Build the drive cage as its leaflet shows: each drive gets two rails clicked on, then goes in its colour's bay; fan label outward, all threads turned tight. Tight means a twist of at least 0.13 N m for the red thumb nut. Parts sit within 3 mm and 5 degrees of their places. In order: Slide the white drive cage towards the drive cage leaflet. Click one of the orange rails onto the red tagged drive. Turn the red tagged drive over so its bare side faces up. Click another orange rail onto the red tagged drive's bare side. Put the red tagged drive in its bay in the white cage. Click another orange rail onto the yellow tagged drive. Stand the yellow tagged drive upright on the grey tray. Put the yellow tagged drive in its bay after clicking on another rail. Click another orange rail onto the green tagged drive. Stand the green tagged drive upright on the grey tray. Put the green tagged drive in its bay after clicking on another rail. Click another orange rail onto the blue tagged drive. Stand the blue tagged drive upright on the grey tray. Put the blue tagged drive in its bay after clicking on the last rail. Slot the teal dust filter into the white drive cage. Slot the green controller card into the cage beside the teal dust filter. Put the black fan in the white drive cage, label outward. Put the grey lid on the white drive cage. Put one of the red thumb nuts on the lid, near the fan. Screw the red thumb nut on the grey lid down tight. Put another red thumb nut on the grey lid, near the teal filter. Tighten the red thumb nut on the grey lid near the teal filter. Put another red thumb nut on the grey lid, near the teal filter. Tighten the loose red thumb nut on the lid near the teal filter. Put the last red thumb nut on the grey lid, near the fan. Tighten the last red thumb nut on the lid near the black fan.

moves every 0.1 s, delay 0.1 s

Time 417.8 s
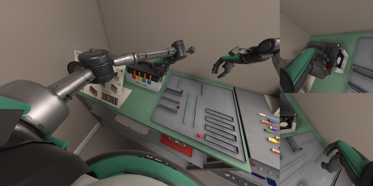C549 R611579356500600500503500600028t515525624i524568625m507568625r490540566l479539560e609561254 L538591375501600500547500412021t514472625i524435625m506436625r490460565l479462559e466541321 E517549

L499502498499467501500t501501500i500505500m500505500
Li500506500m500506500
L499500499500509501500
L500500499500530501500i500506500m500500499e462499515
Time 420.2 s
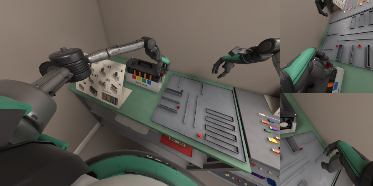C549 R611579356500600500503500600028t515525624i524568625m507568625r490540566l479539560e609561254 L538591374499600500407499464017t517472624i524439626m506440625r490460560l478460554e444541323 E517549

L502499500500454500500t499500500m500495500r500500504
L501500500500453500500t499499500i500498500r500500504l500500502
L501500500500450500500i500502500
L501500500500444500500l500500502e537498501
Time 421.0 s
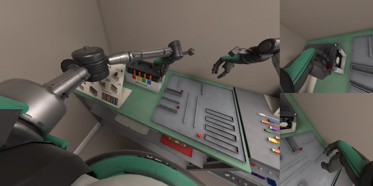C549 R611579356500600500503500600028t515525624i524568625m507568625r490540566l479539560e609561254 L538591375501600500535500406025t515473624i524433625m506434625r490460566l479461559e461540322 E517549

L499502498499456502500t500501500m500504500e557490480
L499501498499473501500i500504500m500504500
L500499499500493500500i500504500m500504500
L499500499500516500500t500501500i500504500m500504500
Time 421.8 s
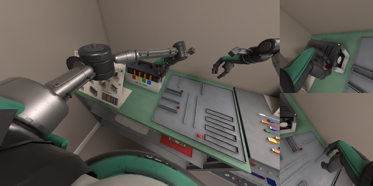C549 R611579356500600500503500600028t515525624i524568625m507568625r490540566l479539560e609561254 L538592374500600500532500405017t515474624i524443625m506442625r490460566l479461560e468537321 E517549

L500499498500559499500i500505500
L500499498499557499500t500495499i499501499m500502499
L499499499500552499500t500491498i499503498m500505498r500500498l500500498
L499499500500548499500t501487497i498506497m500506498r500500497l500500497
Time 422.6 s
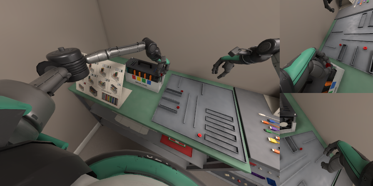C549 R611579356500600500503500600028t515525624i524568625m507568625r490540566l479539560e609561254 L538592373499600501407499464010t516468623i524443626m506443624r491460562l479461556e442541323 E517549

L499499501499544500500r499500497l500500498
L499499501500538500500
L499499500500521499500r500499497l500499498
L499499500499507499500
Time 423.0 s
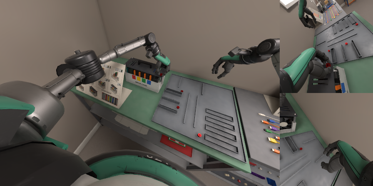C549 R611579356500600500503500600028t515525624i524568625m507568625r490540566l479539560e609561254 L538592373499600501402499521010t516468624i524443626m506443624r490460559l479460554e454543322 E517549

hold
Lr499499498l500499499
Lt500495498i499505498m500503499r500499499
L499500500500499500500t500499500i500501500m500501500r500500501l500500501
L498499501500491500500t500501500i500499500m500499500l500501501e488498503
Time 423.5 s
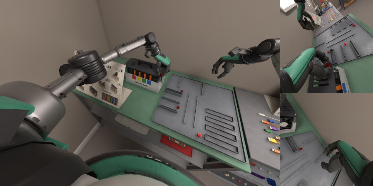C549 R611579356500600500503500600028t515525624i524568625m507568625r490540566l479539560e609561254 L538592373500600500403500524011t516468624i524443626m506443625r490459557l478459552e457543322 E517549

L499498501500474501500t500501500i500498500m500498500r500501501
L499498500500460500500t500502500i500498500
L499498500500456499500t500503500i499498500m500498500
L500499499500457499500t500504500i500493499m500494500r500500502l501500502
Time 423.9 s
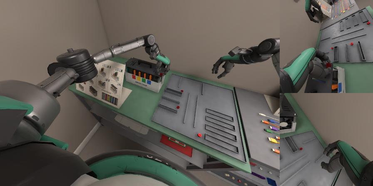C549 R611579356500600500503500600028t515525624i524568625m507568625r490540566l479539560e609561254 L538591374499600500400499497014t516469624i524440626m506441625r490459558l478460553e446541323 E517549

L502500499500457499500i499493498m500494500r500501503l500500503e490500499
L502499499500456499500t499501500i500494499m500495500r500500505l500500503
L501500500500454500500i500499500l500500503
L501499501500450501500r499499503
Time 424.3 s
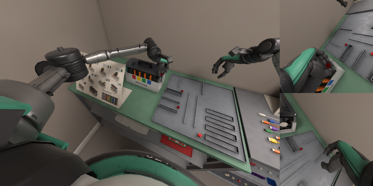C549 R611579356500600500503500600028t515525624i524568625m507568625r490540566l479539560e609561254 L538591374500600500428500431025t516473624i524432625m507435625r491460561l478460555e441540323 E517549

L501500501500444500500r500500502l500500502
L500500501500441500500i500501500r500500502
L500500500500440501500r500500502l500500501
L500500499499443502500i500505500m500504500l501501502e560498489
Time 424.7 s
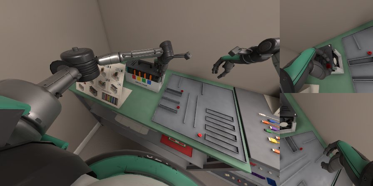C549 R611579356500600500503500600028t515525624i524568625m507568625r490540566l479539560e609561254 L538591374501600500500500400025t515473624i524433625m507434625r490460565l478460558e455541323 E517549

L500501499499450501500t500501500
L500502499500455501500i500505500m500504500e556492480
L499501498499471501500i500505500m500504500
Li500505500m500504500
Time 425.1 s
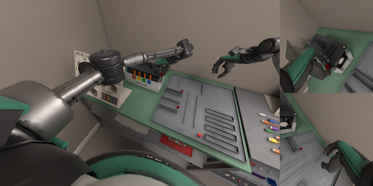C549 R611579356500600500503500600028t515525624i524568625m507568625r490540566l479539560e609561254 L538591375501600500564500423021t515474624i524438625m507437625r490460566l479461560e478539317 E517549

L499500499500513501500i500505500m500504500e483498508
L500500499500533501500i500505500m500505500
L499501499499545500500i500505500m499500500
L500500499499552499500i500505500m500499500
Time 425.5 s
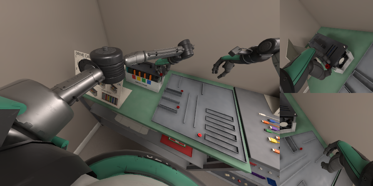C549 R611579356500600500503500600028t515525624i524568625m507568626r490540566l479539560e609561254 L538591375499600501559501419017t515474624i524444625m507442625r490460566l479461560e474538319 E517549

L500500498499557500500t501497500i499501499m500501499
L500500498500559500500t501493499i499502498m500505498r500500498l500500498
L500499498500558499500t501488497i498505497m500507497r500500497l500500497
L500499498499553499500t501489497l501500497e466500498
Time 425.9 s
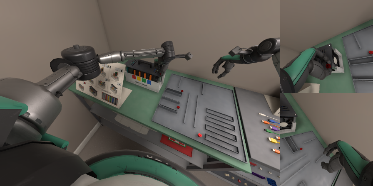C549 R611579356500600500503500600028t515525624i524568625m507568625r490540566l479539560e609561254 L538591374499600500480500402013t515472624i524445626m506443625r490460566l479461559e451539323 E517549

L500499499499549499500t500490498i498509497m500506498r500500497l501500497
L499498499500546499500m499506498r500500497
L499499500500544499500l500500498
L498499500499544499500t500492498r500500497l500500498
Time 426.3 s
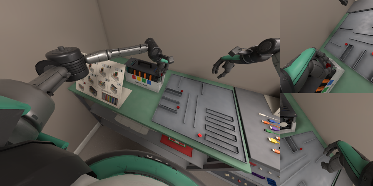C549 R611579356500600500503500600028t515525624i524568625m507568625r490540566l479539560e609561254 L538592374499600500423499436010t516469623i524444626m507444625r490460562l479461556e441540323 E517549

L498499500499545499500l500500498
L498500501499547500500
L498500501499537500500t500496499i499505499m500503499
L498499501499517499500t499500500i500501500m500499500r500500501l500500501
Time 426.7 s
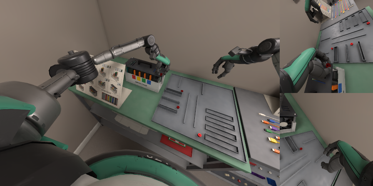C549 R611579356500600500503500600028t515525624i524568625m507568625r490540566l479539560e609561254 L538591373499600501400499507010t517469624i525444626m506445625r490460559l479461553e452543323 E517549

L498499501500493500500t499501500i500499500
L498499501500471500500t499502500i499499499m500498500e467499502
L498498500499458500500t499502500i499499499m500498500
L499498500499455499500t500503500i499498499m500497500
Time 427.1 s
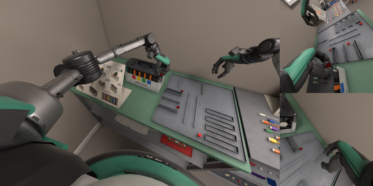C549 R611579356500600500503500600028t515525624i524568625m507568625r490540566l479539560e609561254 L538591374499600501400499503013t516470624i525441626m506443625r490460560l479461554e450543323 E517549

L501499500500455499500t499504500i500492499m500491500r500500502l500500502
L501499499500455500500t499503500i499492499l500500503e492495500
L501500499500454500500t499500500m500494500l500500503
L501500501500453500500i499499500r500500502l500500503
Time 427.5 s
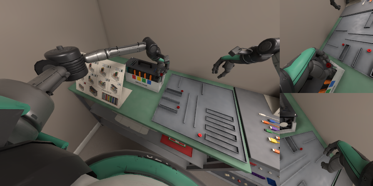C549 R611579356500600500503500600028t515525624i524568625m507568625r490540566l479539560e609561254 L538591374499600500420499440025t515474624i524434625m506435625r490460562l478461556e441540323 E517549

L501500501500449500500r500500502
L501500500500443500500i500502500r500500502e540498501
L501500501500440501500r500500502l501500501
L500499501500440501500m501501500r500500502
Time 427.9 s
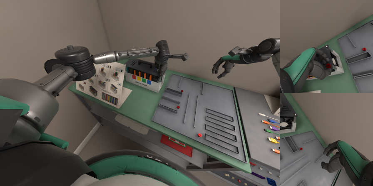C549 R611579356500600500503500600028t515525624i524568625m507568625r490540566l479539560e609561254 L538591374501600500485500401025t515473624i523433625m506433625r490460564l478461559e451539323 E517549

L500500499500445501500t500501500i500504500m501505500
L500502499499452502500m500505500e557496482
L499503498499459502500i500504500m500505500e554490480
L499500498500476501500i500504500m500505500
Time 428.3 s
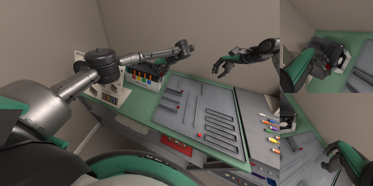C549 R611579356500600500503500600028t515525624i524568625m507568625r490540566l479539560e609561254 L538591375501600501554500416023t515474624i524435625m507436625r490460566l479461559e474539318 E517549

L500499498500497500500i500504500m500505500
L499500499499520500500i500504500m500505500
L499500500500537500500i500505500m500501499e456498519
L499500499500547500500i500505500m500500499
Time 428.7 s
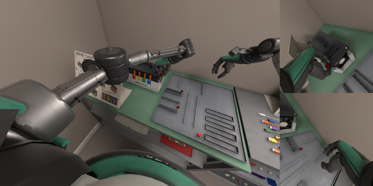C549 R611579356500600500503500600028t515525624i524568625m507568626r490540566l479539560e608561254 L538591375500600500567500426018t515474624i524441625m506442626r490460566l479461559e477538318 E517549

L500500498499554500500i500505500
L501500498499558500500i500505500
L501499498500559500500t500498500i500501499
L500499499500556499500t501494499i499503498m500502499r500500499l500500499
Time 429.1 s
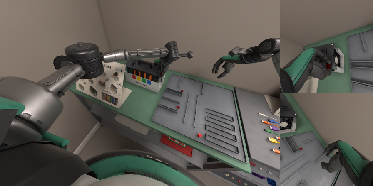C549 R611579356500600500503500600028t515525624i524568625m507568625r490540566l479539560e609561254 L538592374499600500496500400016t515474624i524445626m506442625r490460566l479461559e454537323 E517549

L499499499499551499500t501489498i498505497m499504498r500500497l500500497
L499499499499547499500t501488497i498507497m499505498
L499499500500544499500r500500497
L499499501500543499500i498510497m500506498r500500497l501499498
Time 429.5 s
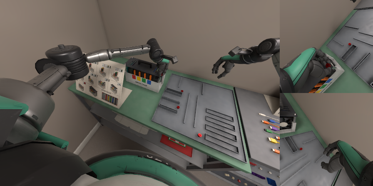C549 R611579356500600500503500600028t515525624i524568625m507568625r490540566l479539560e609561254 L538592373498600500426499432011t516469623i524443626m506443624r491460563l479461557e442539323 E517549

L498499501499543499500l501499498
L498499501499544499500r500500497l501499498
L498499502500546500500m500505498r500500497l500500498
L498499501500535499500
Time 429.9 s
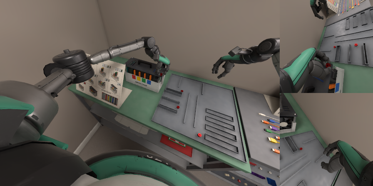C549 R611579356500600500503500600028t515525624i524568625m507568625r490540566l479539560e609561254 L538591373499600500400499491010t516468623i524444626m506444624r491460560l479460555e447543323 E517549

L498499501499516499500t498492498r499499498l500500498
hold
hold
L499500500500500500500m500504498r500499499l500499499
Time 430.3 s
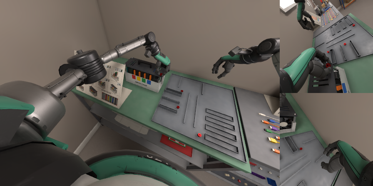C549 R611579356500600500503500600028t515525624i524568625m507568625r490540566l479539560e609561254 L538591373500600500403500524010t516468623i525444626m506444624r490460558l479460552e457542322 E517549

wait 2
Lr500499499l500499499
hold
L500500500500500500500
Lt498491497r499499499
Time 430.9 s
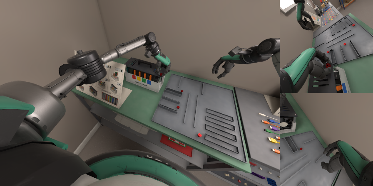C549 R611579356500600500503500600028t515525624i524568625m507568625r490540566l479539560e609561254 L538591373500600501403500524010t516469624i524444626m506444624r490458556l478458551e457543322 E517549

hold
hold
L498499501499499500500t499494498i499505498m500503499
L498499502499495500500t500498500i500501500m500501500
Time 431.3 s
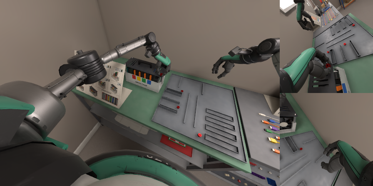C549 R611579356500600500503500600028t515525624i524568625m507568625r490540566l479539560e609561254 L538591373500600501403500524010t515469623i524445626m506444624r490458556l478458551e457543322 E517549

L498499503500479501500t501501500i500499500m500499500
L498498502500462501500t500502500i499499500
L498497501500456499500t500502500i499499499m500498499
L499498500500456499500t500503500i499499499m500497499
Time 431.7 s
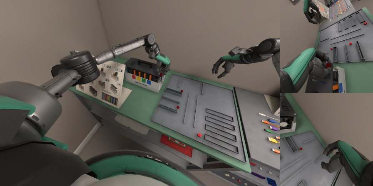C549 R611579356500600500503500600028t515525624i524568625m507568625r490540566l479539560e609561254 L538591374499600500400499494013t515470624i525442627m506442625r490457555l478458551e448543323 E517549

L501499500500456499500t500505500i500495499m500492500r500501502l500501501
L501500500500455500500t500503501i500492499m500493501r500501503l501502505
L501499500500453500500t500500501i499492499r501502507l500501503
L501500499500451500500i499496500r500500505l501502505
